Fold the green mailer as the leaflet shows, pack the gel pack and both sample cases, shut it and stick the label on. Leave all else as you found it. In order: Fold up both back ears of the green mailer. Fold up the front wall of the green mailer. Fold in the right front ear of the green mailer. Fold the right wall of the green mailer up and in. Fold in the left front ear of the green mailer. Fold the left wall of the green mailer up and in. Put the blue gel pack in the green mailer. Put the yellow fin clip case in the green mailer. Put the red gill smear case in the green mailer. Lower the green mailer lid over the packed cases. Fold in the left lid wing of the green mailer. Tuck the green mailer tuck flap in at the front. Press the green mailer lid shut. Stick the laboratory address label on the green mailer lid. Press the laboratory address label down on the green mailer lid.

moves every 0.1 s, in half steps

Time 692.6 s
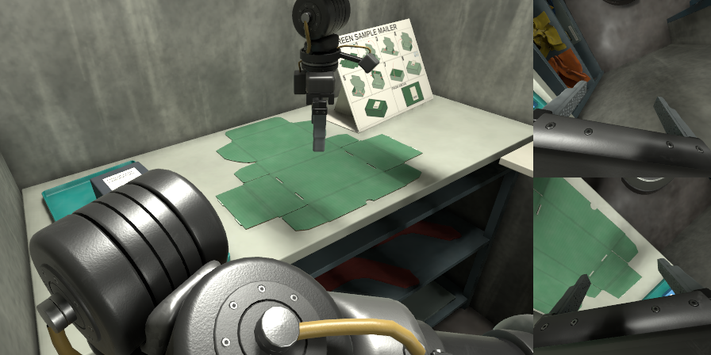C532 R520582413500600500492500400110e560487450 L480590285500600500492500400110e552555275

hold
B501500497
B503500490
L500500500 B505500480
L499500503 B508500470
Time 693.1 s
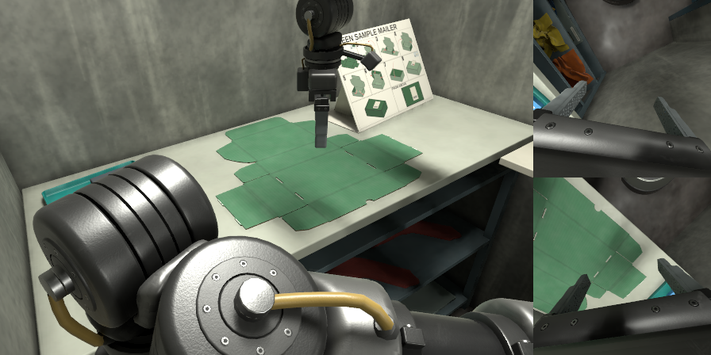C532 R522582417500600500488500401110e563487452 L478590291500600500488500401110e549555277

R501502504 L499500504 B511500460
B513499452
R501500504 L500500504 B515499444
B518499437
B519499433
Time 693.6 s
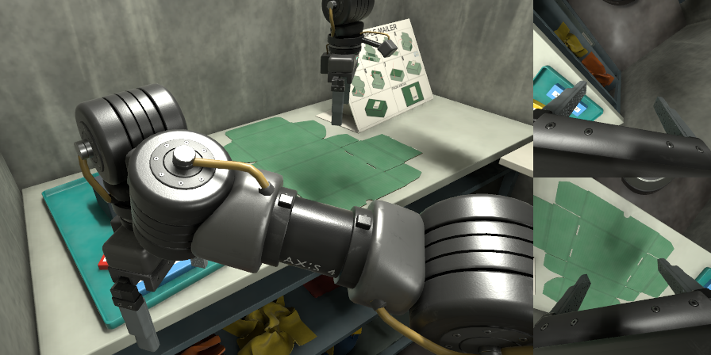C532 R537582441500600500468500405110e582487466 L468590328500600500468500405110e536555297

R501500502 B520499427
L501500502 B521498423
B522498421
R503500500 B522498419
B522498420
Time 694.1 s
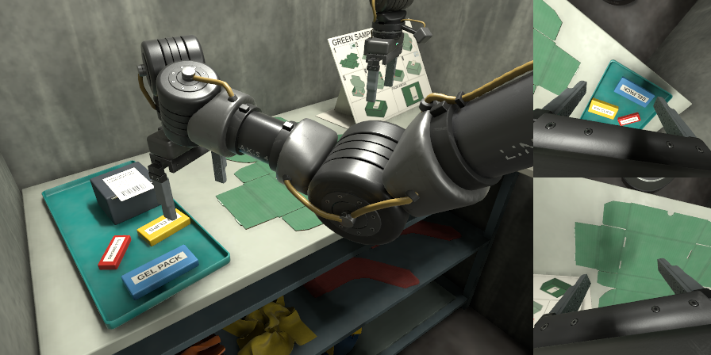C532 R567582469500600500442500419110e617487479 L467590381500600500442500419110e523555331

B522498422
B521498427
B519498429
B518499434
B517499440
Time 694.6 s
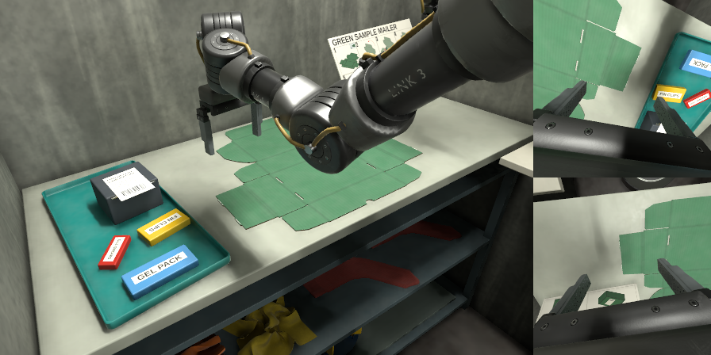C532 R599582486500600500422500437110e651487482 L479590428500600500422500437110e520555365

L499498497 B515499447
R498500499 B512499455
B509499464
R497498497 B507499474
L498500495 B505499484
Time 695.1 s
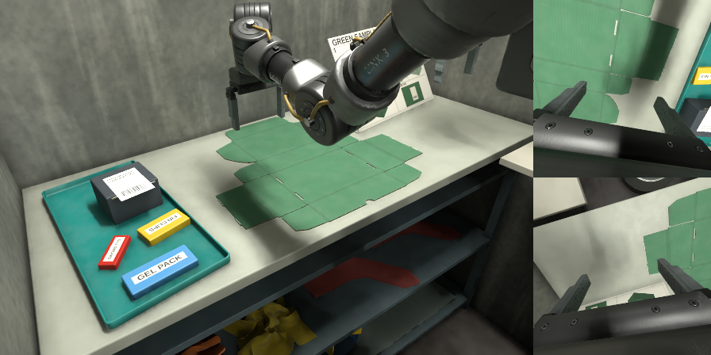C532 R618582491500600500414500449110e671487479 L491590450500600500414500449110e523555384

R496498499 L496500494
hold
hold
hold
hold
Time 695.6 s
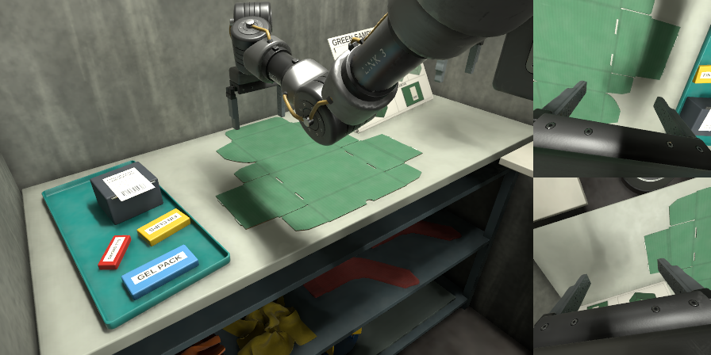C532 R618582491500600500414500449110e671487479 L490590450500600500414500449110e523555386

hold
R500500500
L500500500
hold
hold
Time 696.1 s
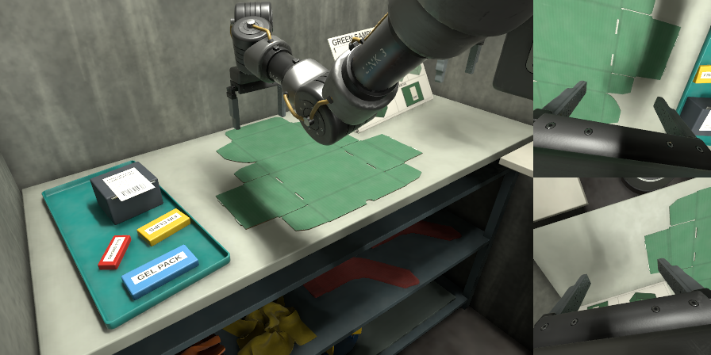C532 R618582491500600500414500449110e672487479 L491590450500600500414500449110e523555386

hold
R500504500 L500502500 B500500500
R500512500e500512500 L500512500e500512500
R500526500e500526500 L500528500e500528500
R500540500e500540500 L500542500e500542500
R500550500e500548500 L500550500e499546497
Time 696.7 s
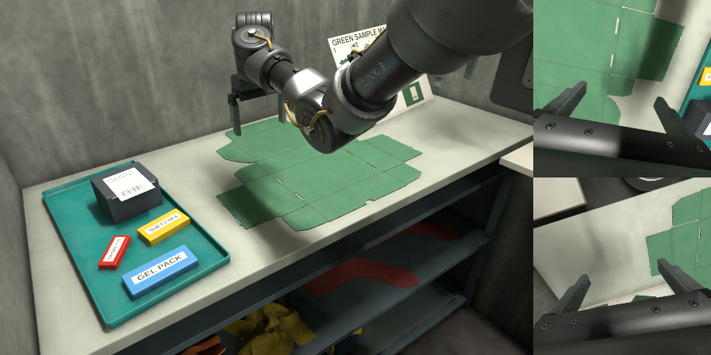C532 R618587491500600500414500449110e671492479 L491595450500600500414500449110e523560386

R500554500e500550500 L500552500e499546497
R500550500e500550500 L500550500e499546497
R498546499e500546500 L500546500e500544500
R498542499e500542500 L498542499e500542500
R501542498e500542500 L500542500e500542500
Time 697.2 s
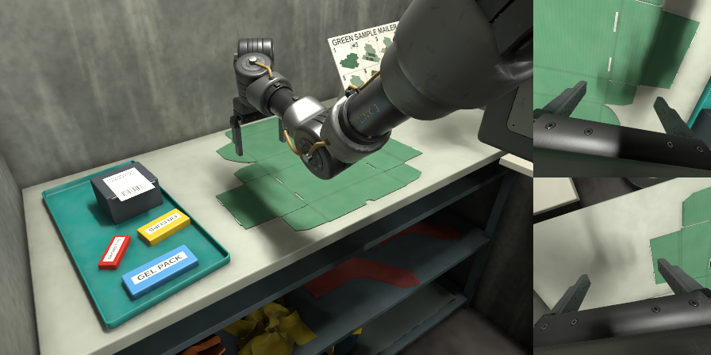C532 R618600491500600500414500449110e671504479 L491608450500600500414500449110e523572385

R501538498e502540501 L500538500e500542500
R500540500e500542500 L500540500e502542501
R500542500e500542500 L500542500e500544500
R500544500e500544500 L500544500e500544500
R500540500e500542500 L501542498e502544501
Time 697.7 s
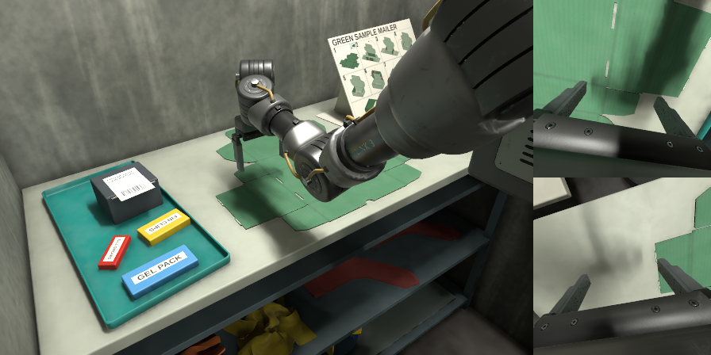C532 R618611491500600500414500449110e671515479 L491619450500600500414500449110e522583385

R500538500e500540500 L501538498e501542503
R500530500e503536499 L500530500e503540505
R501518498 L500518500e501526504
L500506500
R500500500
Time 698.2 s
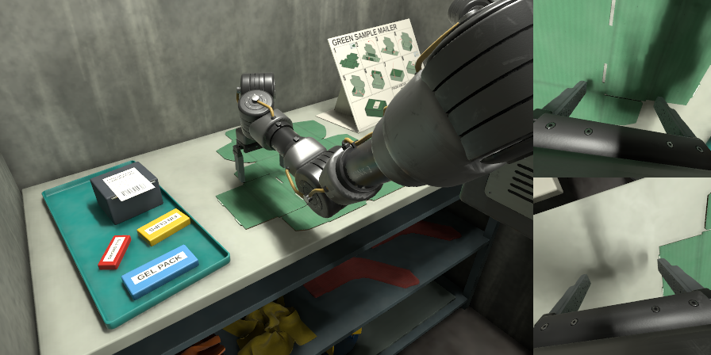C532 R618617491500600500414500449110e672522479 L491625451500600500414500449110e523591386

hold
hold
hold
E502501
E519513
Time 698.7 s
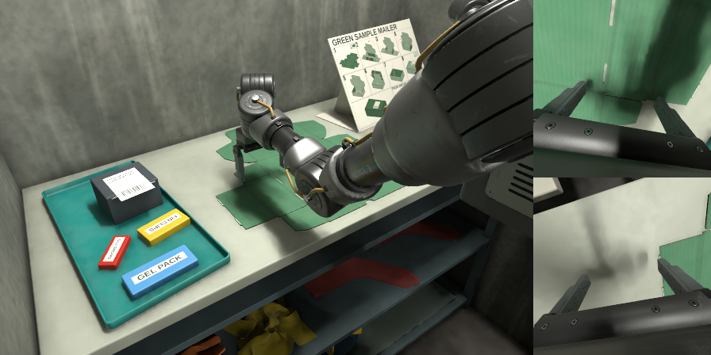C532 R618617491500600500414500449110e672522479 L491625451500600500414500449110e523591386

E547532
E573550
E584558
E572549
hold
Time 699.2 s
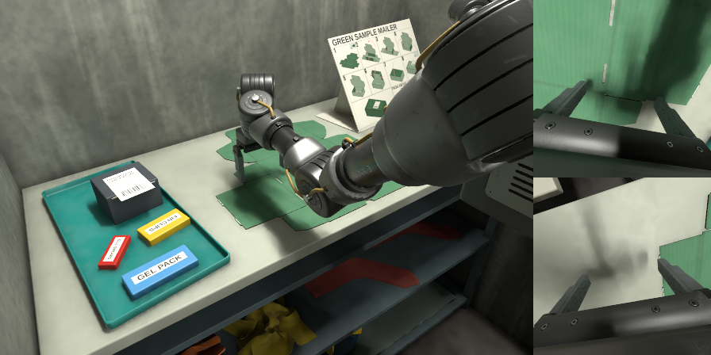C532 R618617491500600500414500449110e672522479 L491625450500600500414500449110e523591386

hold
hold
hold
hold
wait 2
R489500504502480501460 L457454494511504533460
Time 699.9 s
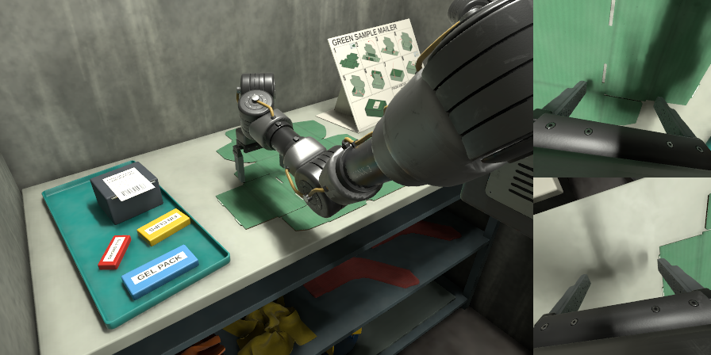C532 R618617491500600500414500449110e672522479 L491625450500600500414500449110e523591386

R478502510502462501460 L416408490522510569460
R471500512504450501460 L399380489527514587460
R468500512504446501460 L400378490527514587460
R467500514506440500460 L402376491529514586460
R466502515506436500460e463488503 L406374492527514585460
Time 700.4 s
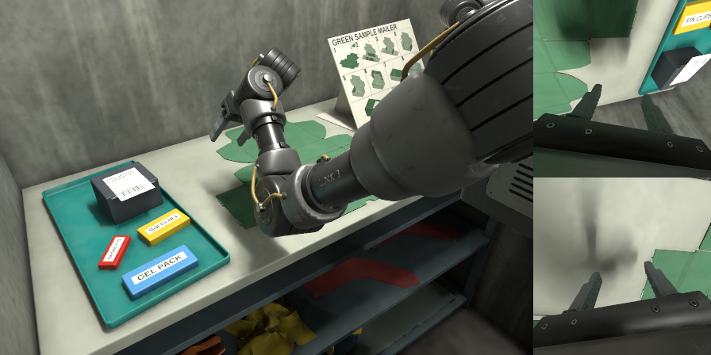C532 R611618494499600502443501418070e665522480 L467597448436574523427452452057e500592371

R466502515506438500460 L422390493522516575460
R466500515506442500460 L434402493517520568460e367390455
R470500513506448500500 L449424495511522555471
R479500509504460501460 L467454498503520537500
R486502507503472500460 L487484502494518519500
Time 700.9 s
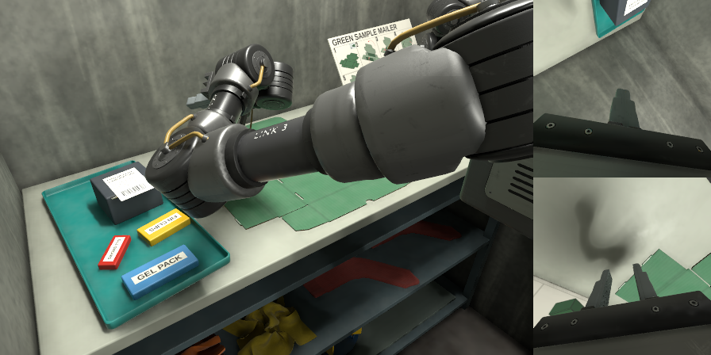C532 R603618497497600506488506401029e657520480 L452575446414527543454424455000e469566360

R489500506503478500471 L499496504489520512500
R488500505503478500500 L500496506491520511500
R488498505503478500500 L497498503491518511500
R486500504503478500500 L499498504489518512500
R488500505503478500500 L502498507489520512500
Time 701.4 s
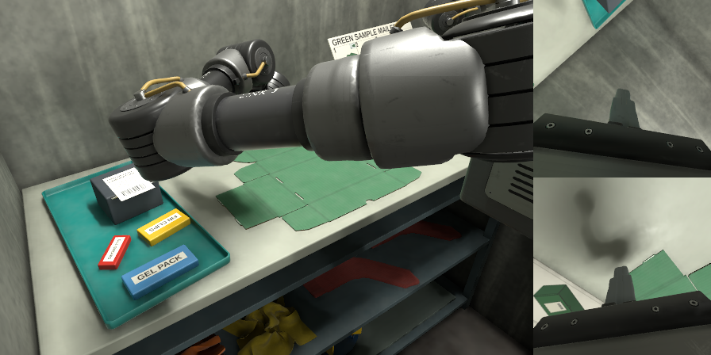C532 R600618499496600508509508401000e654519480 L452574447420522555456416469000e462549360

R488500505501478498500 L500498506489520512500
R488500505501476498500 L502504504486520509500e500356527
R486500504504474498500 L503512503483520507500
R485498505504474498500 L502516501483520507500e525374527
R485498505504474498500 L502514501482520508500e534388525
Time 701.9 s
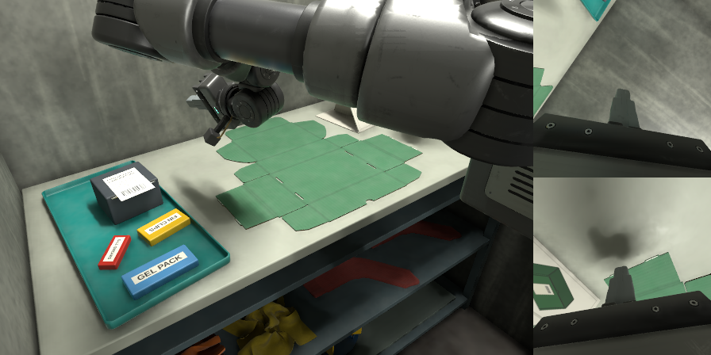C532 R596618500496600509531510405000e651518480 L453575449429521567460409487000e463514367

R485500505504474498500 L502514501481520507500e526416512
R485500505503474500500 L504514501481522507500e497460479
R483498507504470498500 L506516502481524507500e468506448
R471498509507454498500e471486496 L510526504471536509500e459526435
R458496511510436495500e464490495 L520538507458550514500e463522436
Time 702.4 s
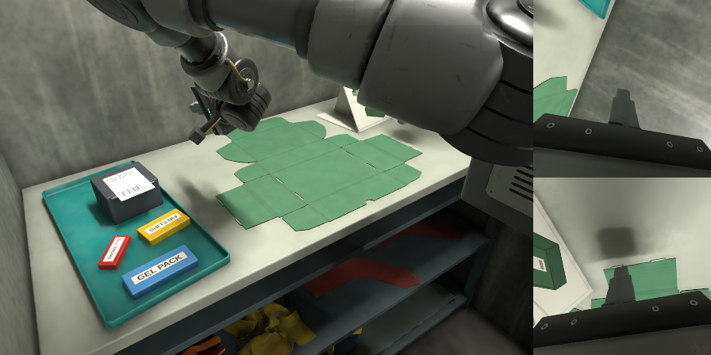C532 R591618502494599511557513419000e646517479 L454580450443531576466407513000e461506361

R454496513511424494500e464502495 L529548509449562516500e469520441
R451498516512416492500 L535556512440570520500e474528451
R449498516515412492500e458500493 L537562509435576520500e481534464
R447494515515414492500e461502493 L534564503433576519500e492534493
R453494512515422492500e464500493 L530564497433574519500e506532527
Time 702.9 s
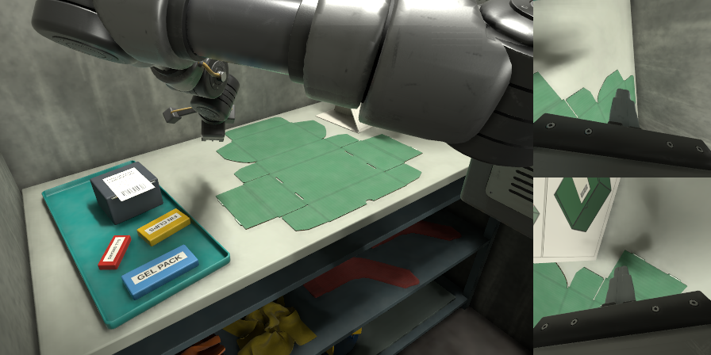C532 R578617506490598517597513479000e635517478 L462594452483566573508427568000e456513351

R455494512515430492500e470504492 L530562497433574519500e523520562
R461496511514434491500e470502492 L531562495432576517500
R465496509512440492500e473500492 L531560495433576519500e573494630
R467494508512444492500e477506493 L527556494433576522500e595512644
R468494506512450492500 L523558491432574520500e617542649
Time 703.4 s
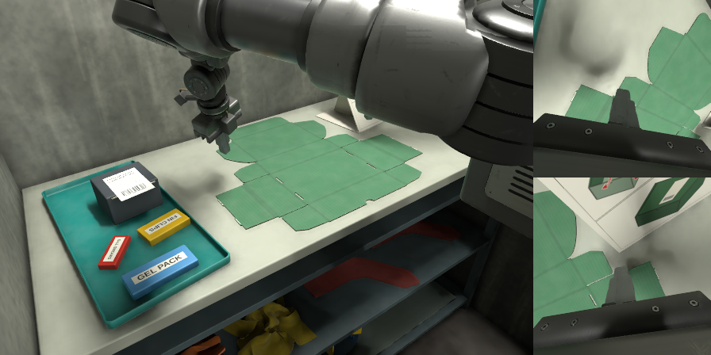C532 R568616508487597522593504537000e628517476 L469610451504597525567479571000e470516377

R475510505508460494500 L519556493446560517500e621556629
R487542502505480497500 L513564498471532509500e582566577
R496562499 L504568498e536568529
R498560496e499558502 L498564496e515562507
R497540500e504546501 L497544500e510540506
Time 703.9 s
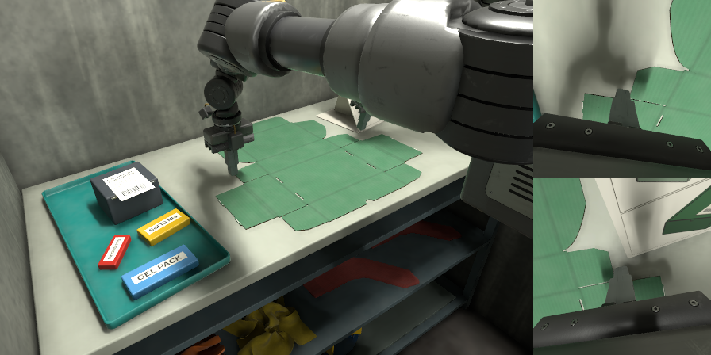C532 R564625509486596524585500553000e623525474 L472626450500600500585500553000e487531395

R503534500500500500500 L500534500
R503526500 L503524500
R503520500 L500518500
R500514497 L498516499
R498508499e503512500
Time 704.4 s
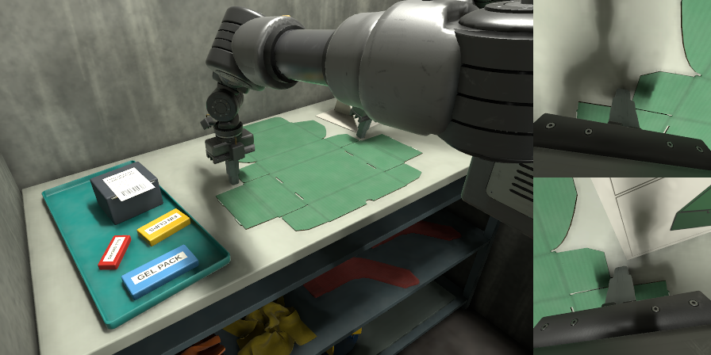C532 R565631509485596524585500553000e623531474 L472632450500600500585500553000e489536396

hold
hold
hold
R493506496 L503506503
R487504494 L508504507
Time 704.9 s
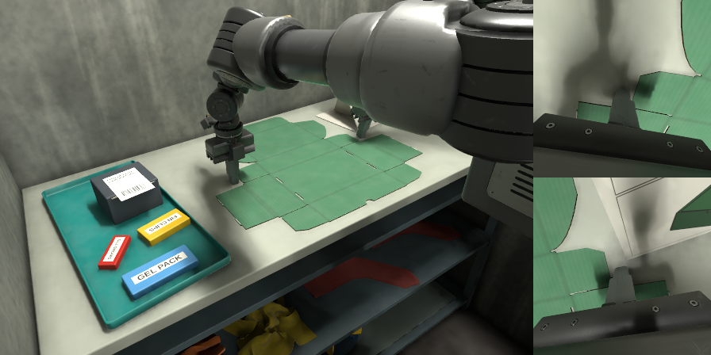C532 R565631508486596524585499553000e624532474 L472632450500600500585500553000e489536396

R482504493 L511504509
R484504491 L513504509
R492504485 L517504499
R504502474 L522504484
R517502462 L526504467
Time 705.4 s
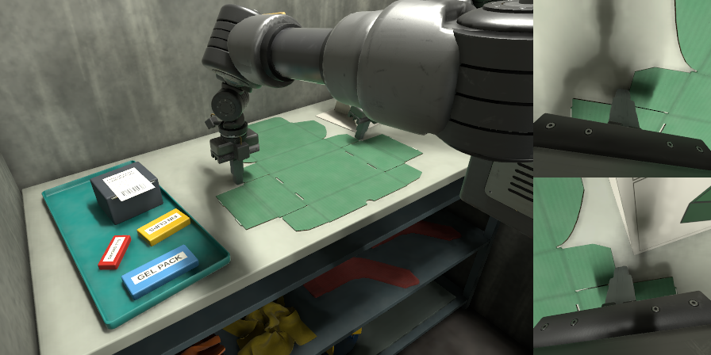C532 R563631505486596525585499553000e623531474 L475632450499600501585500553000e488535395

R526502451 L529504454
R525504453 L529504454
R520504462496500499500 L524504463
R516504482488500495500 L510504477
R512506495481498489500 L499504486
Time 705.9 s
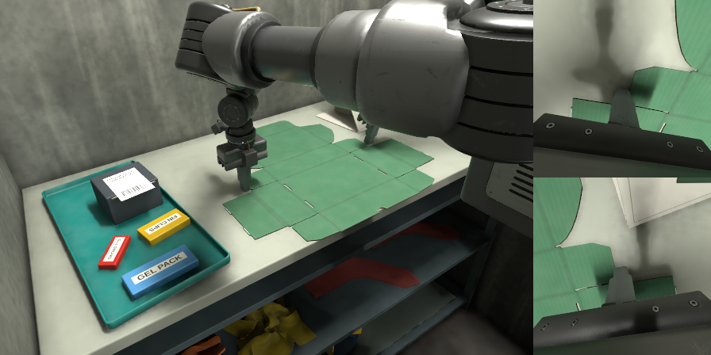C532 R568631498487597520585500553000e629530476 L479632442500600501585500553000e479532388

R510506501476500485500 L495504490
R509506502476500485500
R506506502476500485500
R504506501481500486500
R498504499489500491500 L503504500
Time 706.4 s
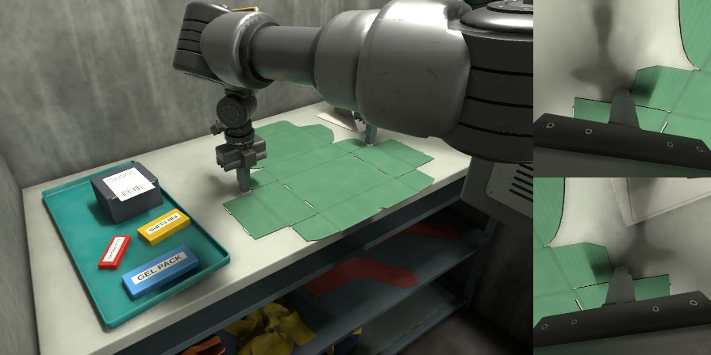C532 R569632498499600501585500553000e619532472 L479632441500600501585500553000e478532387

R493504496495500496500 L506504502
hold
R493504496
hold
hold
R494504498 L506504502
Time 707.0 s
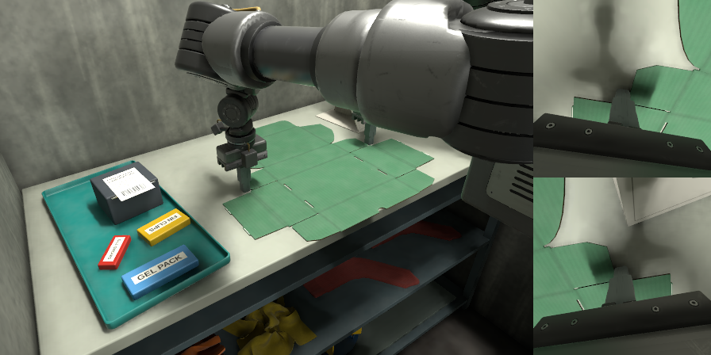C532 R569632497500600500585500553000e616533471 L479632441499600500585500553000e479532388

R493502496
R493498496
R496492499
R497484500
R496480499
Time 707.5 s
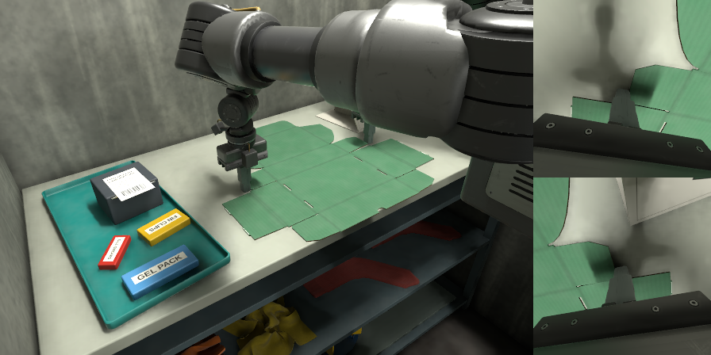C532 R568630497500600500585500553000e616531471 L480632442499600500585501553000e479532388

R494478498
R493476496
R490472494
R485470493
R479468490
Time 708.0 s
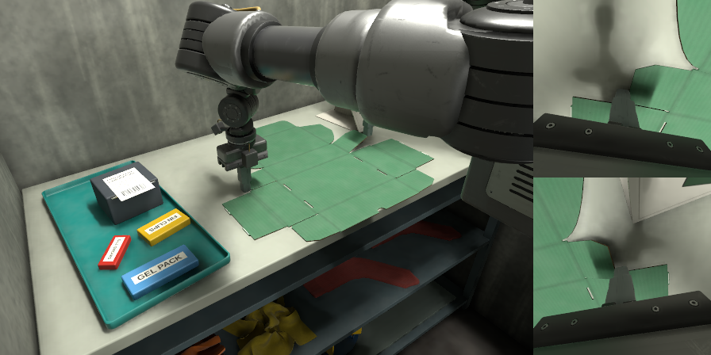C532 R566623496501600500585499553000e616527471 L480632442499600500585501553000e479532388

R473468485
R469472481
R462476477
R454484473
R448494468
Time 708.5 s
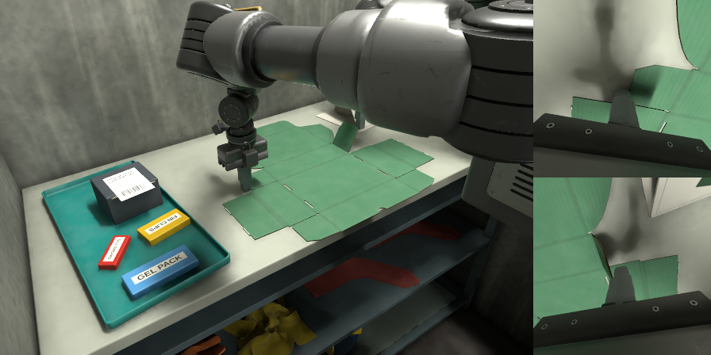C532 R558616491500600500585500553000e611523468 L480632442499600500585501553000e479533388

R453502472
R456504475
R460510476
R462516477
R465522480
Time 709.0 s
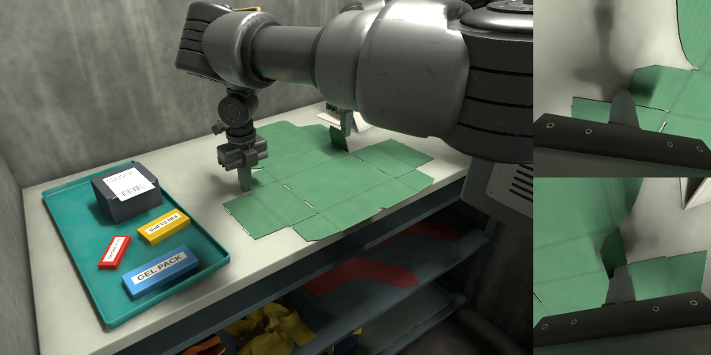C532 R547618484500600500585500553000e601525462 L480632442500600500585500553000e479532388

R470528482
R475532486
R479536487
R484538491
R490538494
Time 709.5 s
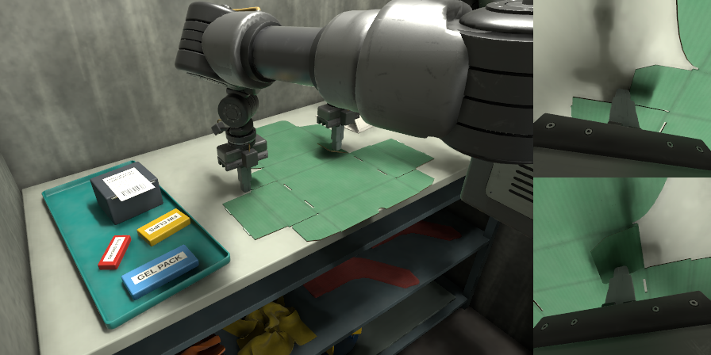C532 R542627480500600500585500553000e593533456 L480632442500600500585500553000e479532388

R494526498
hold
hold
R502500501
hold
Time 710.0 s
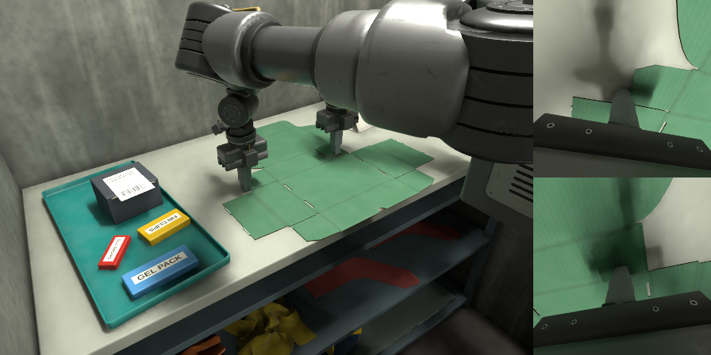C532 R541629480500600500585500553000e592535455 L480632442500600500585500553000e479532388

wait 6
R502502501
hold
hold
hold
R496484510
R493466515
R494452513
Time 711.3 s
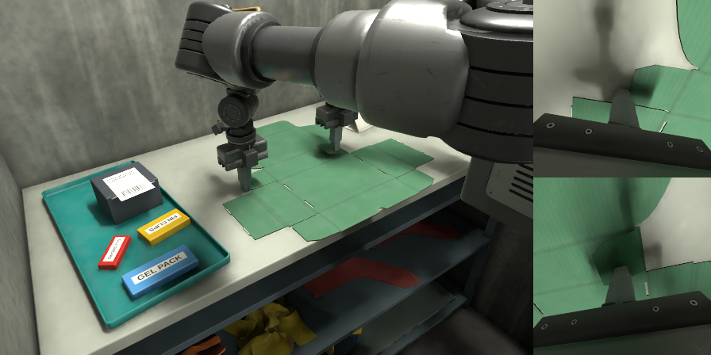C532 R541626482500600500585500553000e592533454 L480632442500600500585500553000e479532388

R498450506
R500448503
R498452499
R496462499
R497480497
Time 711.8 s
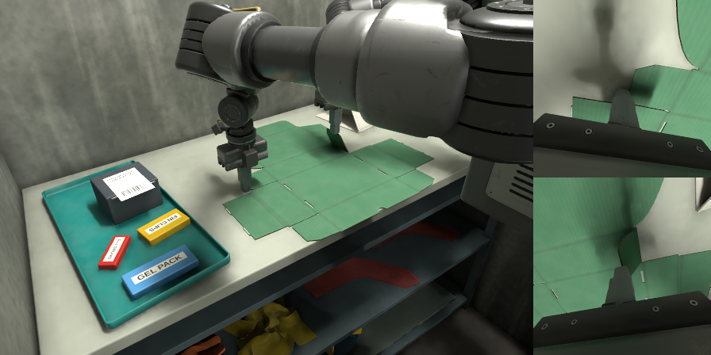C532 R540614482500600500585500553000e593525456 L480632442500600500585500553000e479532388

R500514500
R503548503
R503570503
R502572501
R500560500
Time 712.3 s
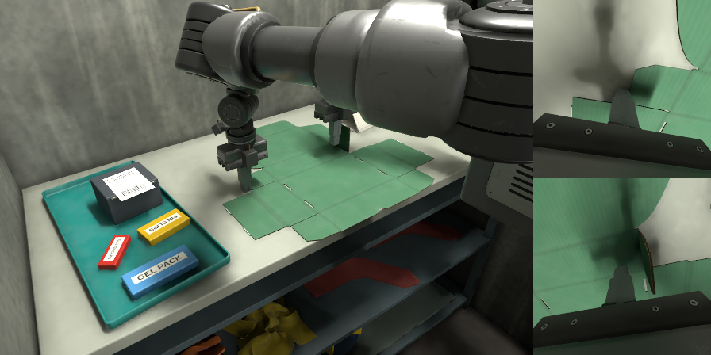C532 R540625482500600500585500553000e591533453 L480632442500600500585500553000e479532388

R500546503 L500504503
R499532502 L495504506
R500524500 L489504512
R499514502 L492504512
L499502510
